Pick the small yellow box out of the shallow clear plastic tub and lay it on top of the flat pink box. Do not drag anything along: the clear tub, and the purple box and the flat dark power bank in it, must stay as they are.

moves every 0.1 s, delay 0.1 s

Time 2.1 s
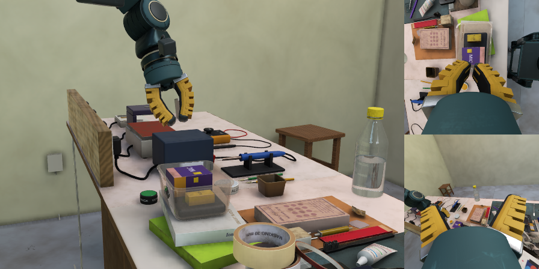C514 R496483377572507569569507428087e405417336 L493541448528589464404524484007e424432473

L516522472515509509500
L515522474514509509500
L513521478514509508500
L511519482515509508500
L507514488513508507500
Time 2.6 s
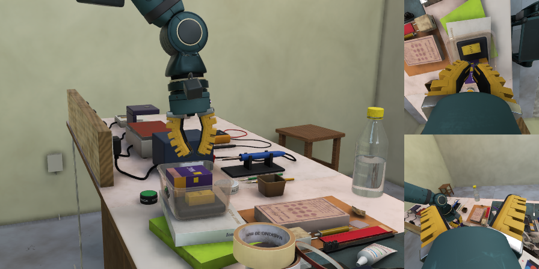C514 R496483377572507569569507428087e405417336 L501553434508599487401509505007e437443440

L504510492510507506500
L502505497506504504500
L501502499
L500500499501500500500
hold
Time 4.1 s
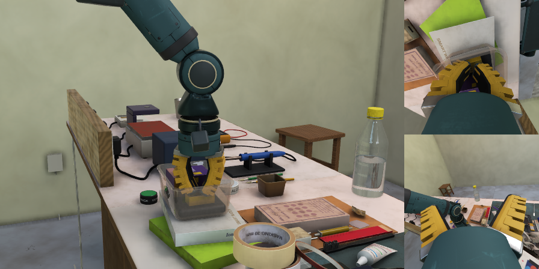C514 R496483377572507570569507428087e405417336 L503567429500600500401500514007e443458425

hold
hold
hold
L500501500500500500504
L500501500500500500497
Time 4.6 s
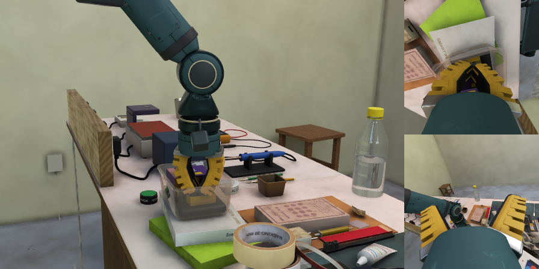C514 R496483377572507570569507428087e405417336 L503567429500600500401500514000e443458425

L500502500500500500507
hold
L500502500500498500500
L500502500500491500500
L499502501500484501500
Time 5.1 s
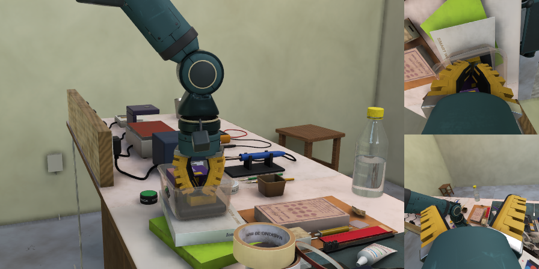C514 R496483377572507570569507428087e405417336 L503567429500600500401500511005e443458425

L499502501500481501500
L499502501500480500500
L499502500500480500500
L499502500500480501500
L499502500500479501500
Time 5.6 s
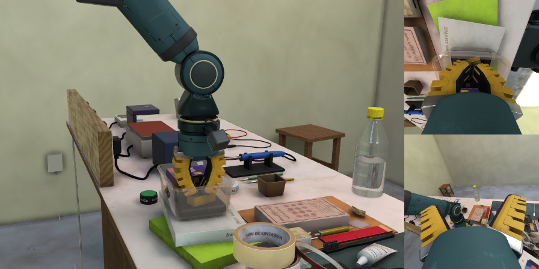C514 R496483377572507570569507428087e405417336 L502567429500600500403500477006e443459421

L499502500500479500500
L499502500500479500500
L499502501500479500500
L499502501500480501500
L499501500500483501500e498505490
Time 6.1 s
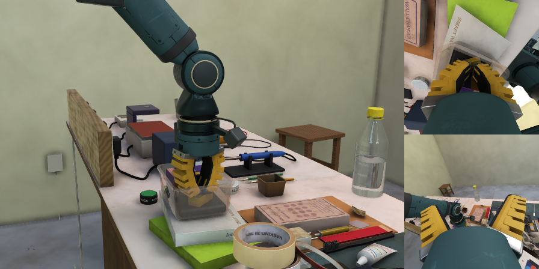C514 R496483377572507570569507428087e405417336 L502567429501600500418501443006e441460417

L500496500500493500500
L501492500500505500500
L501493500500517500500
L500498500500524500500
L500500500500527500500
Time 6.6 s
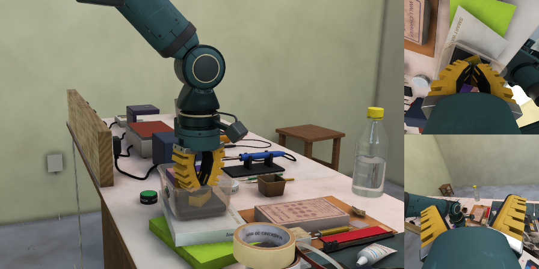C514 R496483377571507570569507428087e405416336 L502564429500600500417500444006e441459416

L500500500500528500500
L500500500500528500500
L500501500500527500500
L500505500500520500500
L500509500500510500500
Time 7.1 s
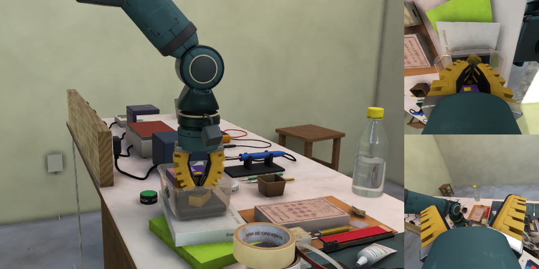C514 R496483377571507570569507428087e405416336 L502565429500600500400500496006e442457422

L500507501500497500500
L500503500500487500500
L500502500500482501497
L500502500500481501500
L500502500500481500500
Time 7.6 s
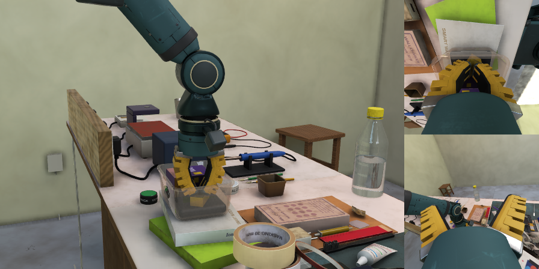C514 R496483377572507570569507428087e405416336 L502567429500600500401500486006e443459422

L499502500500481500507
L499502500500481500500
L500502500500481500500
L500502500500481500500
L500502500500482500500
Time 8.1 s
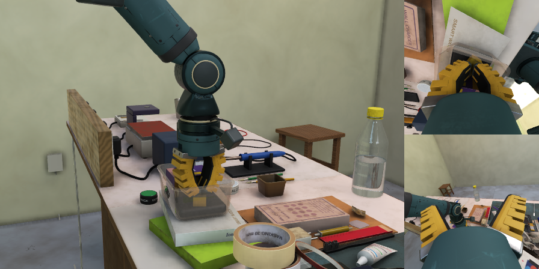C514 R496483377572507570569507428087e405416336 L502567429500600500413500451005e442460418

L500502500500482500500
L500500500499483500510
L499495500497491499504
L499491500494501497500
L500490500491507494500
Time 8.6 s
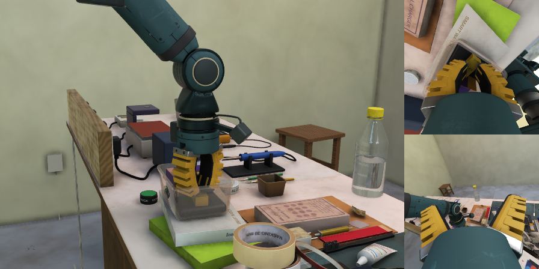C514 R496483377571507570569507428087e405416336 L502565429501600497426499432017e441460416

L500493500488510493500
L500497500487511492500
L500499500487511492518e505489542
L500500499487511493500
L501500498487511493500
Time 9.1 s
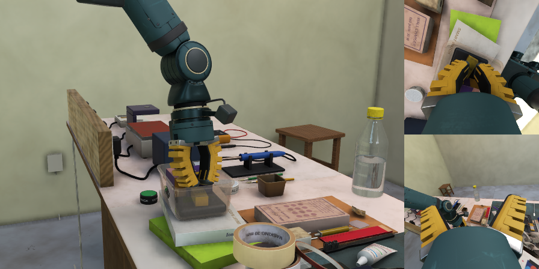C514 R496483377571507570569507428087e405416336 L502563429512596474415497448012e442451435

L501501499487511492500
L501502499487511492500
L501503499487511492500
L500503499488510493500
L500501500492506496500
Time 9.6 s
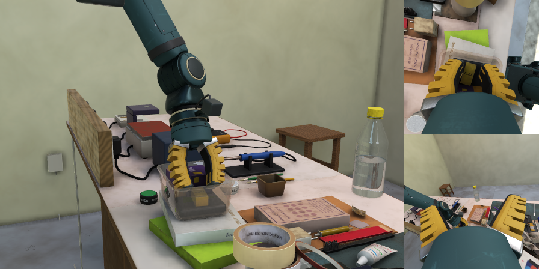C514 R496483377571507570569507428087e405417336 L503564428517586452406499465031e446453459

hold
L500500499
hold
L500502500
L501506501
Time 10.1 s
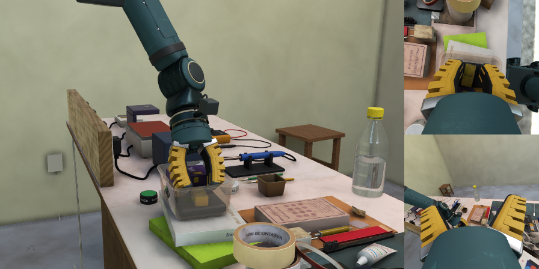C514 R496483377571507570569507428087e405417336 L503564428517582445404500470031e446455465

L501510501
L501511500
L501508500
L500504500
hold
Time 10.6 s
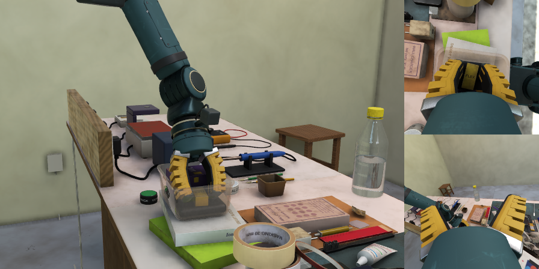C514 R496483377572507570569507428087e405417336 L503569428517582445404500470031e448459466

hold
L500500500500500500483
hold
hold
hold
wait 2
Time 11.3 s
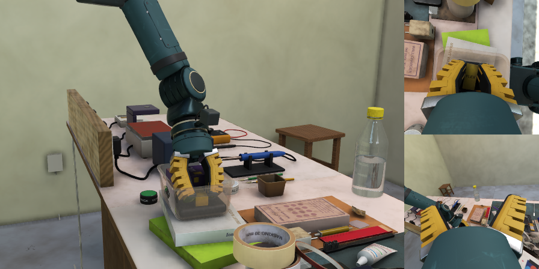C514 R496483377572507570569507428087e405417336 L503569428517582445404500470021e448459466

hold
L500501500500500500495
hold
hold
L500493500
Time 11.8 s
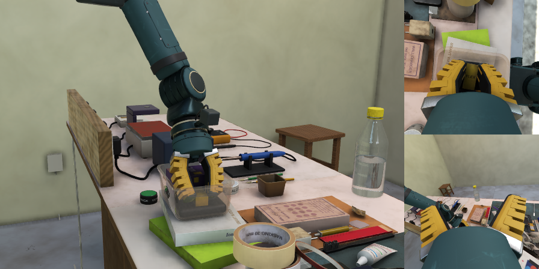C514 R496483377572507570569507428087e405417336 L503569428517582445404500470020e448459466

L500483500
L500471500
L503466501500499500500
L515474503500495500500
L530485506500490500500
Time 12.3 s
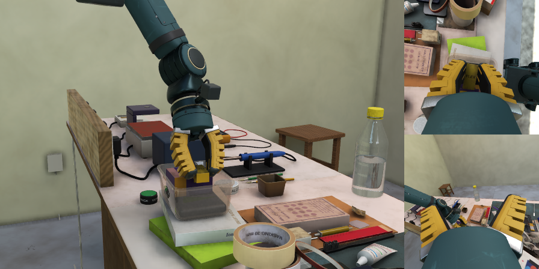C514 R496483377571507570569507428087e405417336 L504557428518582445405500469020e444451464

L539497509500486501500
L543503510500483500500
L542507509500482499500
L542510510501482499500
L543513510500481500500
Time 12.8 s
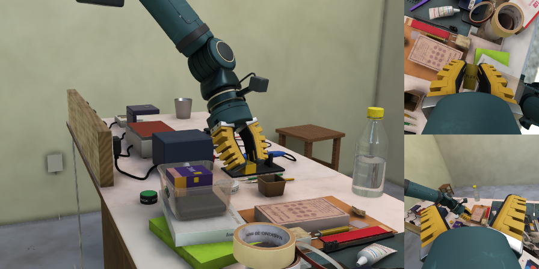C514 R496483377572507570569507428087e405417336 L525556433532582452417500444020e448457459

L542516509500481500500
L539519509500481499500
L536522508500482499500
L531525507500482499500
L524524505501482499500
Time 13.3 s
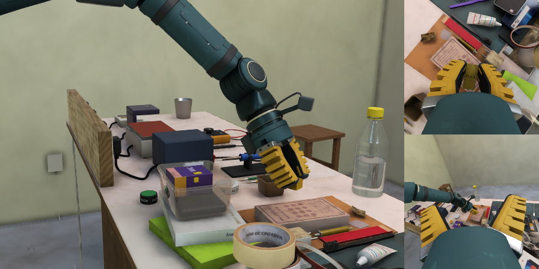C514 R496483377572507570569507428087e405416336 L546566437545582465440499420020e455474451

L515519504501484499500
L507512503500488499500
L503506501
L501503500500498500500
hold
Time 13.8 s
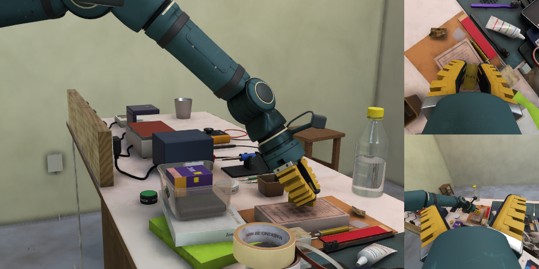C514 R496483377572507570569507428087e405417336 L552573439552582476458500409020e458484446

hold
L499506501
L500511501
L500511500
L500508499
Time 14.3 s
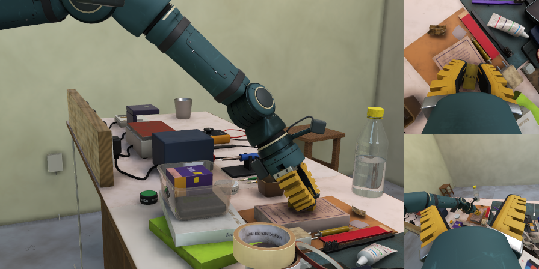C514 R496483377572507570569507428087e405417336 L552576439552582476458500409020e458486446

hold
hold
hold
L500502500500500500516
hold
hold
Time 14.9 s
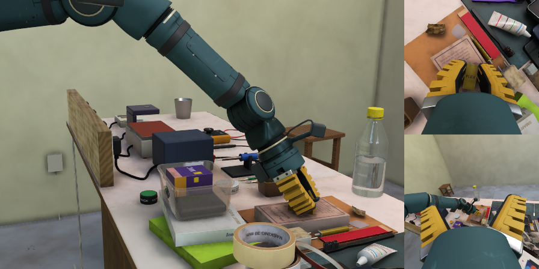C514 R496483377571507570569507428087e405417336 L552577439553582476458500409020e458487446

hold
hold
hold
L499494501500500500519
L497485501500500499500
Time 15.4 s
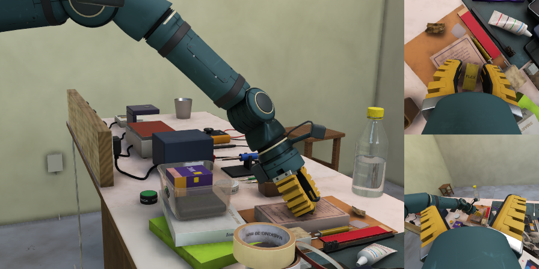C514 R496483377571507570569507428087e405417336 L552578439552582476458500409043e458487446

L492473504499500497533
L484464507498500496500
L481462509498500496500e486455524
L483469508498500496500e486464523
L488482505e490478518
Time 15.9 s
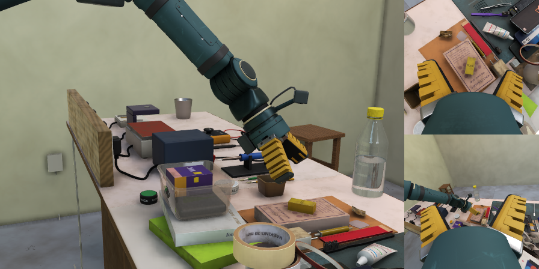C514 R496483377571507570569507428087e405417336 L545561442558578474459500409087e454470454

L494491503e496490510
Le499498501
hold
hold
hold
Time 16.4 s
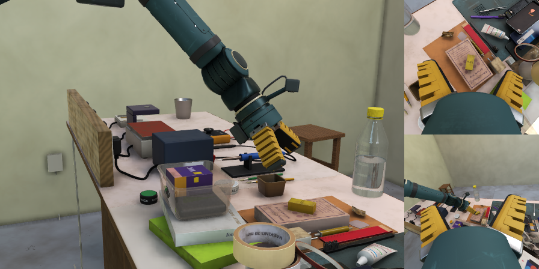C514 R496483377571507570569507428087e405417336 L543558443558577474459500409087e451464459

hold
hold
hold
hold
hold
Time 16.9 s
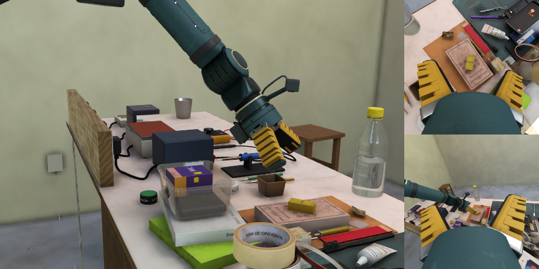C514 R496483377571507570569507428087e405417336 L543558443558577474459500409087e451464459

hold
hold
hold
hold
hold
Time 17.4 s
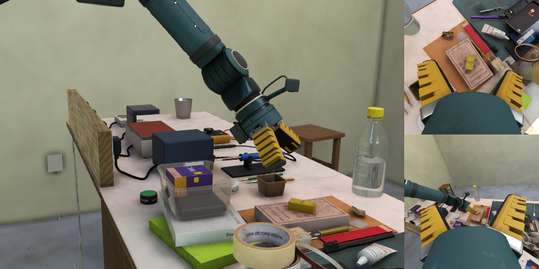C514 R496483377571507570569507428087e405417336 L543558443558577474459500409087e451464459

done
